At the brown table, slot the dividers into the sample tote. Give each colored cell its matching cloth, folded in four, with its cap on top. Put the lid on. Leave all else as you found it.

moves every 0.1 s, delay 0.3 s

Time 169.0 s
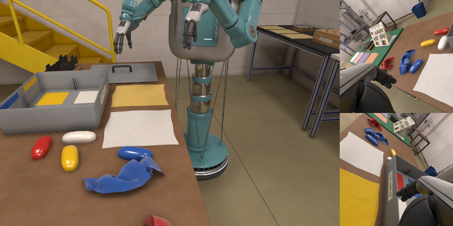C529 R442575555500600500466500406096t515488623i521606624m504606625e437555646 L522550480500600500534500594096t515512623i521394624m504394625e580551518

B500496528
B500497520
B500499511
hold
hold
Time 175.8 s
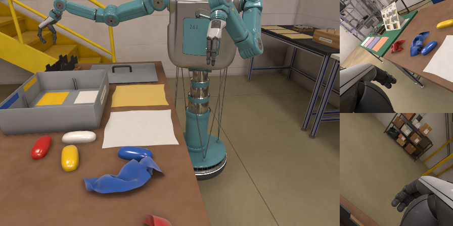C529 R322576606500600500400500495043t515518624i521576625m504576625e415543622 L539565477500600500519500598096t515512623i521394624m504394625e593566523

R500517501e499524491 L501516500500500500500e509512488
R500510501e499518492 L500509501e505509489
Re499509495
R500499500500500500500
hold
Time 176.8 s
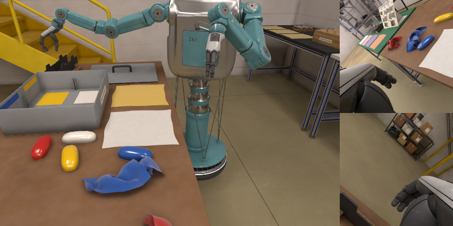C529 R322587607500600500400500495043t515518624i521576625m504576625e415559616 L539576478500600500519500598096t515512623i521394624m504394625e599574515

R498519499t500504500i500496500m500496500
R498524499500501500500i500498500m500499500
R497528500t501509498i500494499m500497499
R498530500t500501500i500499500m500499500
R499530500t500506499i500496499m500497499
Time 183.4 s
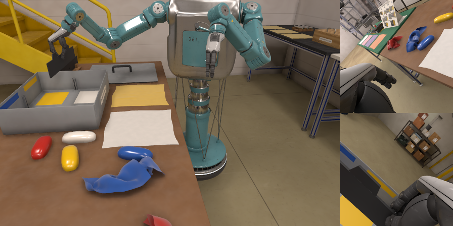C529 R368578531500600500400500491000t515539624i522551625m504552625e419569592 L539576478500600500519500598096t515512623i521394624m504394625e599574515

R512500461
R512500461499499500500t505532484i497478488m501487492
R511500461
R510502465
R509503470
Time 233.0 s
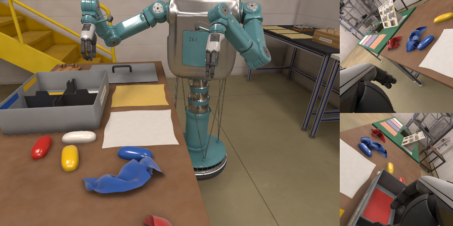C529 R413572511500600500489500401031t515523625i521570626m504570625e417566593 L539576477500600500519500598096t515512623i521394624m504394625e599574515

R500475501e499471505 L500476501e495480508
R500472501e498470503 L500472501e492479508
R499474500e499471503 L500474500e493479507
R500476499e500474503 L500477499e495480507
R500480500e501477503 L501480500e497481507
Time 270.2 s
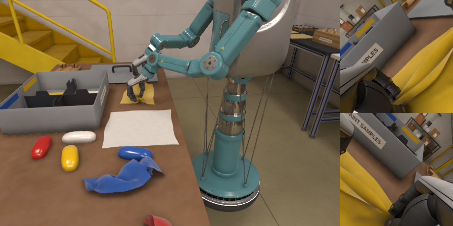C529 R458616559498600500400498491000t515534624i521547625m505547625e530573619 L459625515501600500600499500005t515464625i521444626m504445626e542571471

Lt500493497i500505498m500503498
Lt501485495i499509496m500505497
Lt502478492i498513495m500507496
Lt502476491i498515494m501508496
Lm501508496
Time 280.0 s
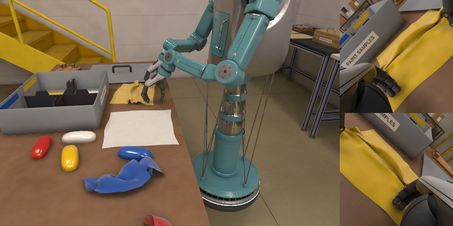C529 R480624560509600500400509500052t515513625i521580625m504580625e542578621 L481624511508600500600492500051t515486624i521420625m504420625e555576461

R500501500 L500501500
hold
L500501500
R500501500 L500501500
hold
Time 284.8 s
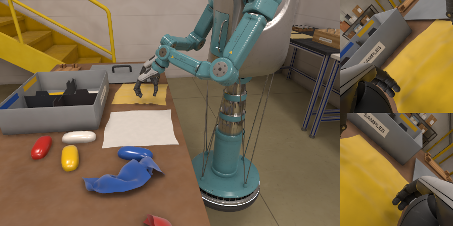C529 R472618561503600501400503503052t515514625i521580625m504580625e539577619 L471618512504600500600496498052t515486624i521420625m504419625e549574464

R497513500 L497513500
R500512499 L500513500
R501509500500501501500 L500509500
R501505500 L500505500
hold
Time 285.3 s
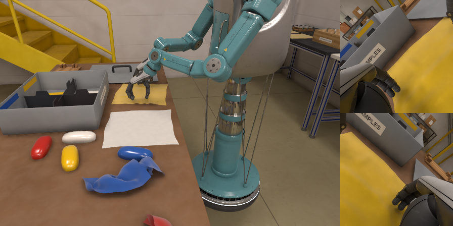C529 R464622562503600500400503503052t515514625i521580625m504580625e535576617 L463622513502600500600498497052t515486624i521420625m504419625e545572468

hold
hold
L501501500
R500501501 L501502500
R500502501 L500502500
L500502500
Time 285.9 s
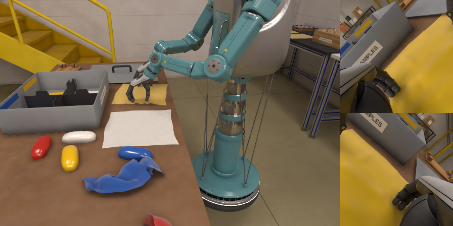C529 R464625562502600500400502504052t515514625i521580625m504580625e536577617 L463625513502600500600498497052t515486624i521420625m504419625e545573468

L500503500
R499501499
R499502499 Li501499500m500500501
R500502500m500500501
Li501499501
hold
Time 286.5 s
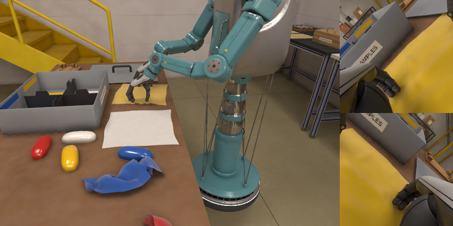C529 R464625562502600500400502504052t515514625i521580625m504580625e537577617 L463625513501600500600499497051t515486624i521420625m504420625e545573468

hold
Lm501499501
hold
Li500500499
Rm500501501 Lm500498500
Rt500503499i500497500m500498500 L501503500t500497500i499503500m500503500
Rt500505499i500495500m500495500 Lt500495500i500505500m500505500
Rt500505500 L501502500i500505500
Rt500504500i500496500m500495500 Lt500496500i500505500m500505500
Rt500503500i500496500m500495500 Lt500496500i500505500m500505500
Rt500503500i500496500 Lt500496500i500505500m500505500
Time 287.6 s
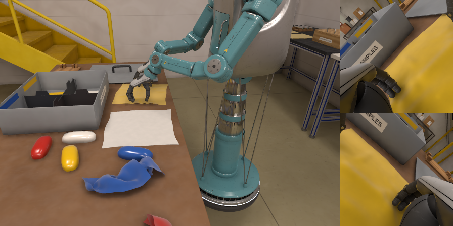C529 R464625562501600500400501504047t515516624i521578625m504578625e537577617 L463625513501600500600499497047t515484624i521422625m504422625e545573468

Rt500503500i500496500m500496500 Lt500496500i500505500m500505500
Rt500503500i500496500m500496500 L500503499t500496500i500505500m500505500
Rt499504500i500496500m500496500 Lt500496500i500505500m500505500
Ri500496500m500496500 Lt500496500i500505500m500504500
R500503500t500504500i500496500m500496500 Lt500496500i500505500m500504500
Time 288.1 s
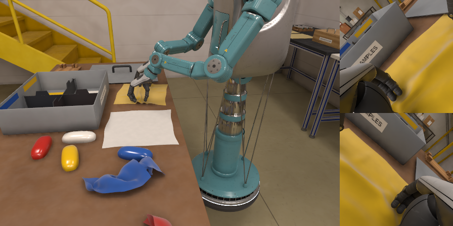C529 R464625562501600500400501504036t516521624i521572625m504571625e537577617 L463625513501600500600499497033t515478624i521429625m504430625e545573468

Rt500504500i500496500m500496500 Lt500496500i500505500m500504500
R501502500t500504500i500496500m500496500 Lt500495500i500505500m500504500
Rt500504500i500496500m500496500 Lt499495500i500505500m500504500
Rt500504500i500496500m500496500 Lt499495500i500505500m500504500
Rt500504500i501496500m500495500 Lt500495500i500505500m500505500
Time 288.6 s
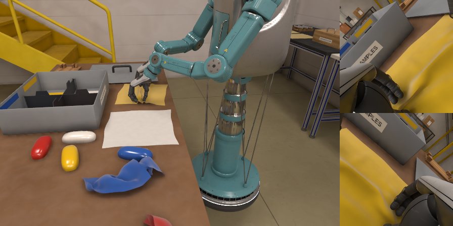C529 R464625562501600500400501504025t515526624i521568625m504565625e537577617 L463625513501600500600499497021t516473624i521436625m505437625e545573468

Rt500504500i501495500m500495500 Lt500495500i500505500m500505500
Rt500504500i500495500m500495500 Lt500495500i500505500m500505500
Rt500504500i500495500m500495500 Lt500495500i500505500m500505500
R501503500t500504500i500495500m500495500 Lt500495500i500506500m500505500
Rt500504500i500495500m500495500 Lt500494500i500506499m500505500
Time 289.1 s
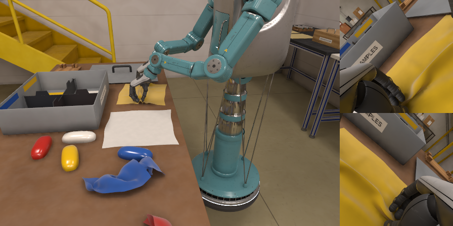C529 R464625562501600500400501504013t515532624i521562625m504559625e537577617 L463625513501600500600499497007t515465625i521444625m505444625e545573468

Rt500505500i500495500m500495500 L501503500t500497499i500507498m500506499
Rt500505500i500495500m500495500 Lt501491497m500502498
Rt500506500i500495500m500495500 Lt502483495i499509497m500504498
Rt500502499i500494499m500498499 Lt502477492i498512495m500506497
Rt500505499i500496499m500498499 Lt502477491i498513494m500506497
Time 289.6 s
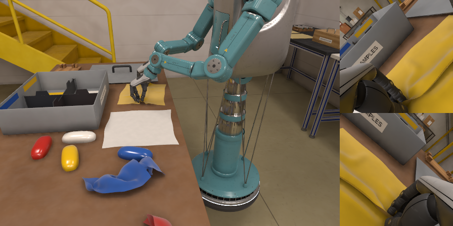C529 R464625562501600500400501504001t515537625i521555626m504552626e537577616 L463625513501600500600499497000t515464626i522449626m504449626e545573468

Rt501512497i499494498m501495498 Lt502477491
Rt502519494i498490496m501493497
Rt502523491i498487494m501492496
R500503501t502523491i499486494m501492496
hold
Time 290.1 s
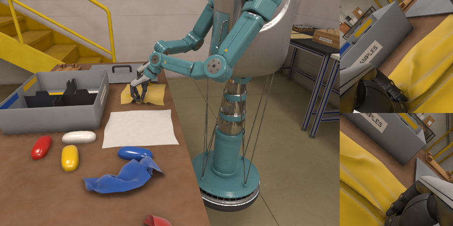C529 R464625562501600500400501504000t515537625i522551626m504550626e536577616 L463625513502600500600498497000t515461625i524451625m504451625e545573468

Rm500492496
hold
Ri496488495
hold
hold
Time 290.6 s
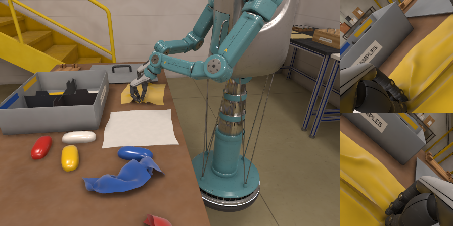C529 R464625562501600500400501504000t515539625i524550625m505549626e536577616 L463625513502600500600498497000t515460625i524451625m504451625e545573468

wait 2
R500502501 L500501499
R500501501 L500500499
R500500501 L500499499
R500498501 L500498500
R500497501 L500496500
R500495501 L500494500
R500493501 L500492500
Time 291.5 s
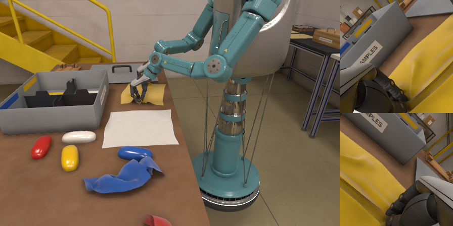C529 R464625562502600500400502504000t514539625i522550626m504548626e536577616 L463625513502600500600498497000t515460625i524451625m504451625e545573468

R500491500 L500491500
R500489500 L500490499
R500489500 L499488500
R500488500 L500488500
R500489500 L500488500
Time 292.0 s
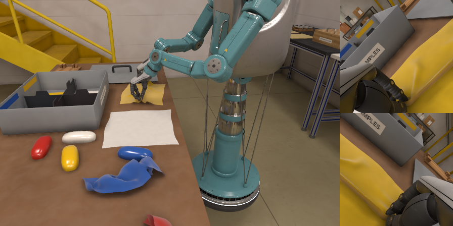C529 R464622562502600500400502504000t514539625i522550626m504548626e536576617 L463622513502600500600498497000t515460625i524450625m504451625e545572468

R500489500 L500490499
R500490500 L500491500
R500492500 L500493500
R500495500 L500495500
L500497500
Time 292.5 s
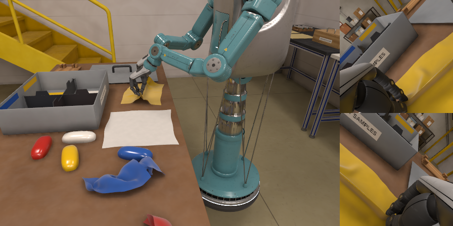C529 R464616562502600500400502504000t514539625i522550626m504548626e535576617 L463616513502600500600498497000t515460625i524450625m504451625e544572467

R500499500
hold
hold
hold
R499498500 L499498500
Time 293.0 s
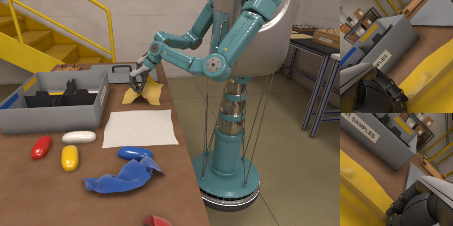C529 R464613562502600500400502504000t514539625i522550626m504548626e534576617 L463613513502600500600498497000t515460625i524450625m504451625e544571466

R498496500500499500500 L499496499
R497493499 L498493499
R496491499 L497492499500499500500
R495488499 L496489499
R494486499500499500500 L496487498500499501500
R493483498499498501500 L495485498
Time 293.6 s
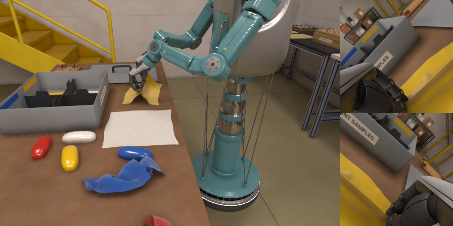C529 R464611562502600500400502503000t514539625i522550626m504548626e534575617 L462611512502600500600498497000t515460625i524450625m504451625e543571466

R493482498 L494483498500499501500
R492481498 L494482498
R491481497500499500500 L494482498500499500500
R490483497500498500500e487491498 L493483497500499500500
R489485498 L491484497500499501500
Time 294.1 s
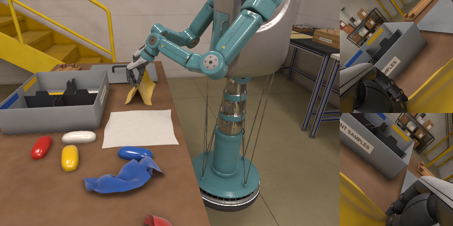C529 R460603561501600500400501501000t514539625i522550626m504548626e530573616 L460604512501600500600499499000t515460625i524450625m504451625e541569466

R486487498500498500500 L489486497500499500500
R484488497 L488487497500498500500
R483489496500498501500 L486489496500498500500
R482490496500498501500 L485490496500498500500
R481491496500498500500 L484490496500498500500
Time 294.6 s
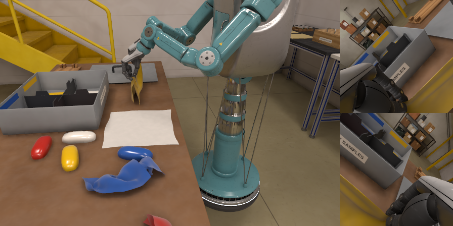C529 R454595559501600500400501498000t514539625i522550626m504548626e524569614 L455595510500600500600500501000t515460625i524450625m504451625e536566467

R481492497500498500500 L484490496500498501500
R483492497500498500500 L485492497500498501500
R485493497 L487493497500498500500
R488494498500499500500 L489494498
R490495498500499501500 L491495498500499500500
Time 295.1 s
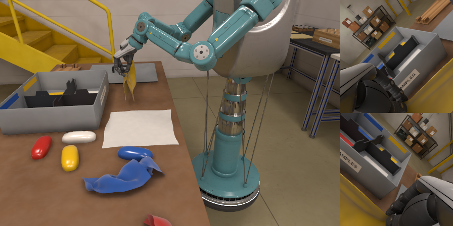C529 R444590558501600500400501495000t514539625i522550626m504548626e517564610 L447590508500600500600500504000t515460625i524450625m504451625e531561469

R493496499500499501500 L494496498
R495497499 L496497498500499500500
R497499500 L498499499
hold
hold
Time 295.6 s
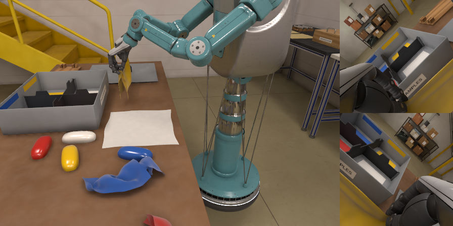C529 R439587557500600500400500493000t514539625i522550626m504548626e513560608 L442587507500600500600500506000t515460625i524450625m504451625e527557471

R500500500
L500500500
hold
hold
hold
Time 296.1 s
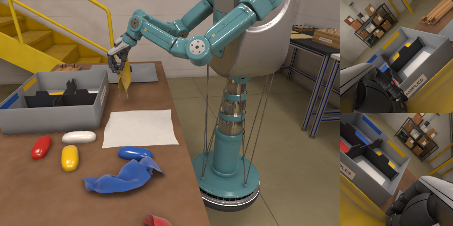C529 R438587556500600500400500493000t514539625i522550626m504548626e513560607 L442587507500600500600500507000t515460625i524450625m504451625e527557471

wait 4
R499502500 L499501500
R498503500500499500500 L498503500
R497505500 L497505500
R496506500 L497507499500499501500
R496508499 L496508499
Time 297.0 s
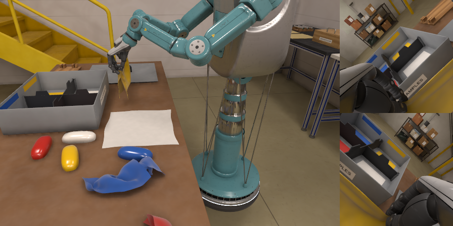C529 R438587556500600500400500493000t514539625i522550626m504548626e513560607 L442587507500600500600500507000t515460625i524450625m504451625e527557471

R495509499500499500500 L496510499
R496511500 L498511500
R499511500500499501500 L502512500499499501500e503503497
R505511500500499502500 L506511500499499502500
R510510501500500502500 L510510500500500503500
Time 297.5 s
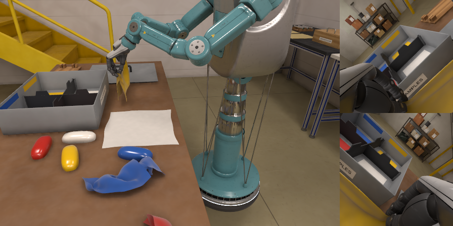C529 R436591556500600500400500492000t514539625i522550626m504548626e513560607 L440591507500600500600500508000t515460625i524450625m504451625e527557473

R512509502500500503500 L513509502500500503500
R513509502499500503500 L514509502500500503500
R514508502499500503500 L514508502500500503500
R515508501500500503500 L514508501500500503500
R515508501500500504500 L514508501499500503500
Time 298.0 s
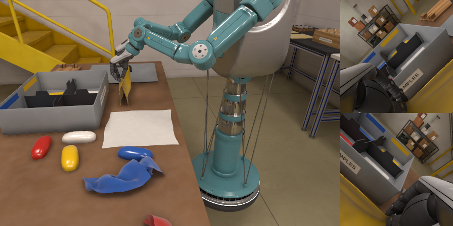C529 R439596556497600500400497491000t514539625i522550626m504548626e517564608 L443597507496600500600504509000t515460625i524450625m504451625e531561470

R515508501500500504500 L514508501499500504500
R514508502500500504500e512507511 L515507501500500504500
R514508502499500504500 L515507501500500504500
R514508501499500504500 L514508501500500504500
R515509502500500503500 L514510501499500504500
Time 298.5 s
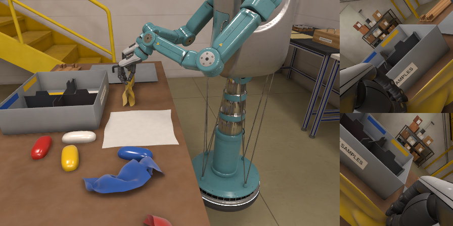C529 R446601557490600499401490491000t514539625i522550626m504548626e524569613 L450601508490599499599510509000t515460625i524450625m504451625e538567467

R514509502500500504500 L514510501499500504500
R513510502500500504500 L513510501499500503500
R513510501500500504500 L513510501500500504500
R513510501500500504500 L513510501500500504500
R513510502499500504500 L513510501500500504500
